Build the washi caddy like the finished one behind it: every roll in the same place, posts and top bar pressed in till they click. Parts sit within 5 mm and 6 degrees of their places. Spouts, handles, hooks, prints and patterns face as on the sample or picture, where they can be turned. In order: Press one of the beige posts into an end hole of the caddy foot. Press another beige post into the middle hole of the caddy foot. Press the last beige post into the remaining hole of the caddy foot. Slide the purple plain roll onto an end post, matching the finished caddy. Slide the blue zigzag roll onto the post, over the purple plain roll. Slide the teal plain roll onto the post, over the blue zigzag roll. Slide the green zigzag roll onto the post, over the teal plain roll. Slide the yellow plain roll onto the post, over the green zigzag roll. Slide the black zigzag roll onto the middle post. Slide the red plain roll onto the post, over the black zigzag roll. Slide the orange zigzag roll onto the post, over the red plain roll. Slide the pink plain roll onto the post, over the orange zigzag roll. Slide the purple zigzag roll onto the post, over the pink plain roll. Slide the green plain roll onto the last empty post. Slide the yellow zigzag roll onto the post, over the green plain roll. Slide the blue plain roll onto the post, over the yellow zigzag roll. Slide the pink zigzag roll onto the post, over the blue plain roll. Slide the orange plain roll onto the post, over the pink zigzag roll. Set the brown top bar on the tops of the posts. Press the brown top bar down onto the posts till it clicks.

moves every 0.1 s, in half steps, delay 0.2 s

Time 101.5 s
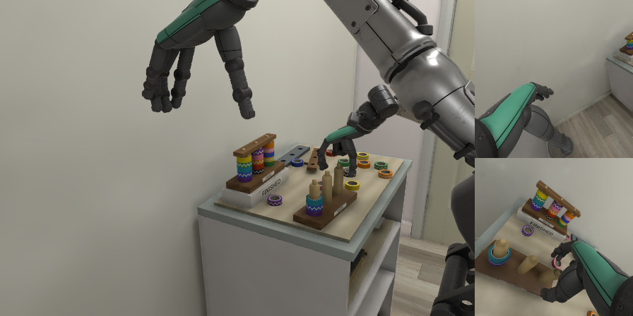C522 R563603499499600499431500572068t515505624i524588625m506588625r490541565l478540558e653582513 L487525373500600501583501444096t515512623i521394624m504394625r487393622l472396602e549532309

R571518581500522500500l500499501e588448518
R571518581500522500500e584438517
R571516581502522498500e578424516
R571518581502520498500e570408516
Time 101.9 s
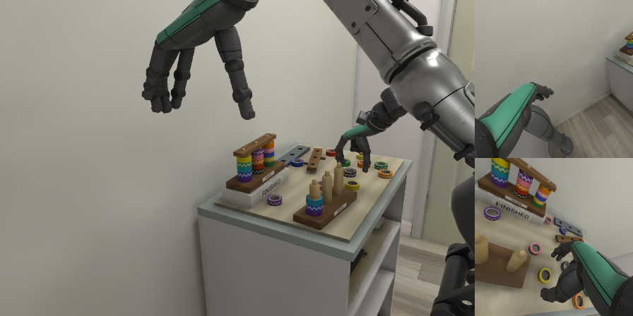C522 R579607516499600499444500583068t515505624i524588625m506588625r490540566l479539559e673573518 L487526373500600501583501444096t515512623i521394624m504394625r487393622l472396602e549532309

R571518581500520500500
R571518581500518500500
R568516579500516500500e506324524
R566516576500514500500e486338509
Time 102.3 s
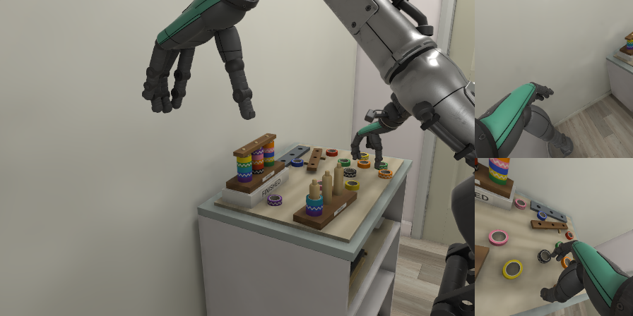C522 R595612533500600499457500590068t515505624i524588625m506588625r490540566l479539560e689553521 L487526373500600501583501444096t515512623i521394624m504394625r487393622l472396602e549532309

R568514579502512498500
R557510564502508498500
R538506544
R522504523
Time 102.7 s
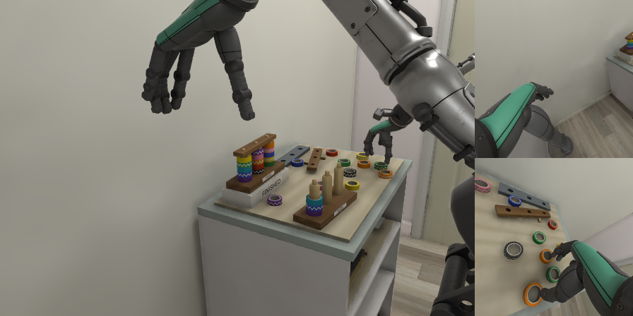C522 R609615550500600500466500594068t515505624i524588625m506588625r490540566l479539560e688521523 L487526373500600501583501444096t515512623i521394624m504394625r487393622l472396602e549532309

R507500507500500500500
hold
R498500498
R500502498t500504500i500497500m500497500
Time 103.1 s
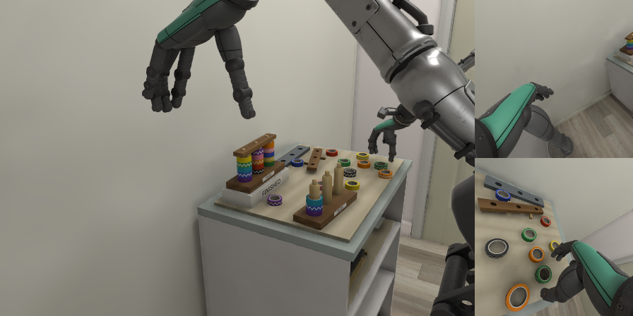C522 R613616554500600500466500594068t515505624i524588625m506588625r490540566l479539560e688515522 L487525373500600501583501444096t515512623i521394624m504394625r487393622l472396602e549532309

R500510500t500506500i500495500m500495500
R500518500t500506500m500495500
R500528500500502500500t500505500i500495500m500495500
R500534500t500505500i500495500m500495500
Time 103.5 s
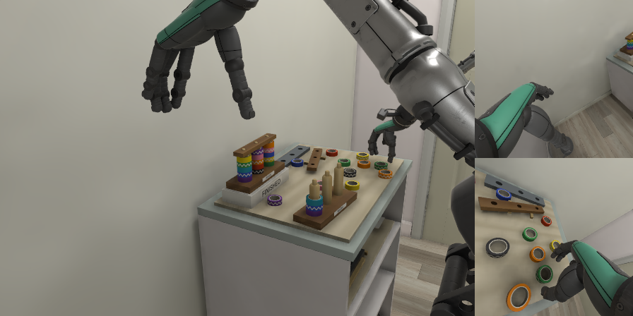C522 R613617554500600500466500594061t515509624i524585625m506585625r490540566l479539560e688516522 L487525373500600501583501444096t515512623i521394624m504394625r487393622l472396602e549532309

R500530500t500504500i500495500m500495500
R500522498t500504500i500495500m500495500
R500512498t500504500i500495500m500495500
Rt500504500i500495500m500495500
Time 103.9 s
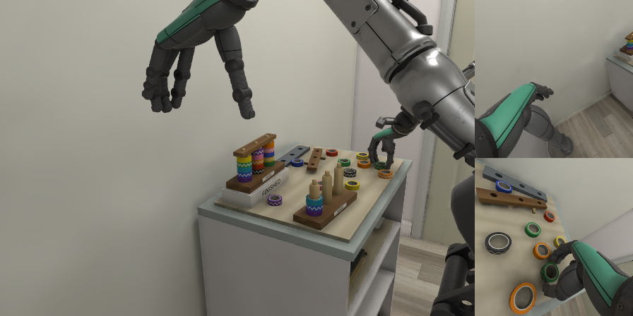C522 R613624554500600500467500594050t515514624i524579625m506579625r490540566l479539560e689524523 L487525373500600501583501444096t515512623i521394624m504394625r487393622l472396602e549532309

R500500500t500504500i500495500m500495500
Rt500504500i500495500m500495500
Rt500504500i500495500m500495500
Rt500499500i500495500m500500499
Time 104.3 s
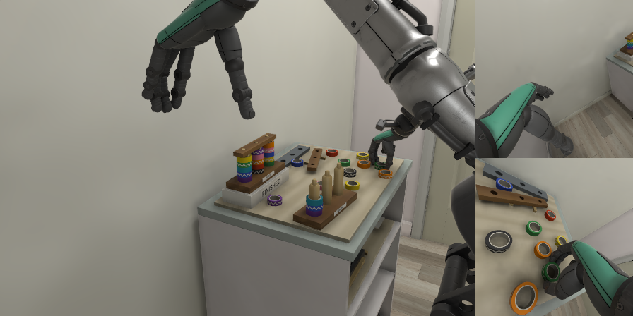C522 R613625554500600500467500594039t515519624i524573625m506573625r490540566l479539560e689526523 L487525373500600501583501444096t515512623i521394624m504394625r487393622l472396602e549532309

Rt500503500i499498500m500498500
Rt501512498i499496499m500495498r500500498l500501498
Rt502520496i499493498m500491498r500500497l501500497
Rt502521495i499491497m500491497l501501497e507508497
Rt501521496i499489498m500489497r500500497l501501497
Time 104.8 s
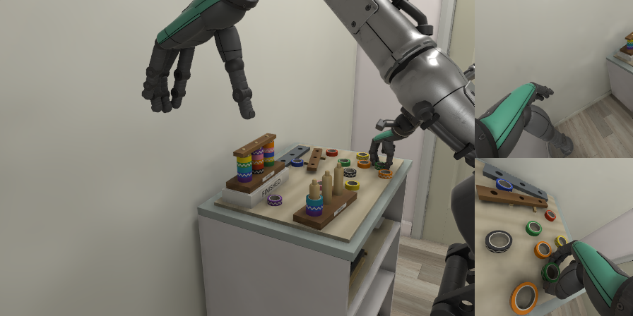C522 R613625554500600500467500594036t515519624i524570626m506571625r490540566l478539559e689526523 L487525373500600501583501444096t515512623i521394624m504394625r487393622l472396602e549532309

Rr500500497e509516494
R500500500m499489497l500500498
Rt502521495r500500497l500500498e509518496 Le498500500
hold
